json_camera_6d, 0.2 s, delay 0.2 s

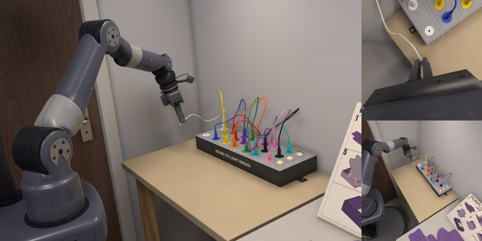R 5 -4 1466, 35 89 30, 22 23 -95, 9. Base. Camera 554, -11 -95 -30
{"arm": {"position": [0.005, -0.004, 1.466], "rotation": [0.911, -0.396, 0.116, 0.222, 0.233, -0.947], "gripper": 0.009}, "base": [0.000, 0.000, 0.000]}

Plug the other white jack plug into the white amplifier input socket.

{"arm": {"position": [0.038, -0.039, 1.441], "rotation": [0.689, -0.712, -0.136, 0.064, 0.247, -0.967], "gripper": 0.000}, "base": [0.000, 0.000, 0.000]}
